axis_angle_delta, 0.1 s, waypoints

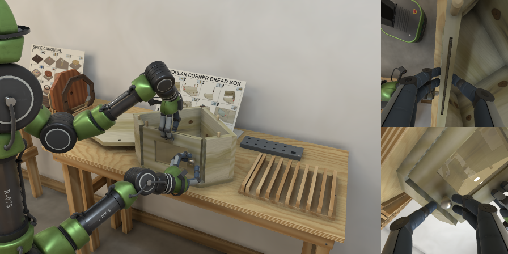R 611 -223 97, 96 28 -2, -20 75 63, 29, tips 0 -23 145, 12 22 146, -12 22 146. L 620 -117 165, 0 0 -100, 96 28 0, 14, tips 0 17 146, 12 -13 147, -12 -13 146. Base. Camera -91 -815 654, 69 59 -42, 66 -75 2

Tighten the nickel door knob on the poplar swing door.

right position: 0.0 0.2 0.1; rotation: -0.96 -0.29 0.01 43.5; gripper: 2.8; thumb: 0.0 0.0 0.0; index: 0.0 0.0 0.0; middle: 0.0 -0.1 0.0
left position: 0.0 0.0 0.1; rotation: -0.15 0.13 -0.98 0.5; gripper: 0.0; thumb: 0.0 -1.5 -0.5; index: 0.0 1.4 -0.5; middle: 0.0 1.4 -0.6
base: 0.0 0.0 0.0
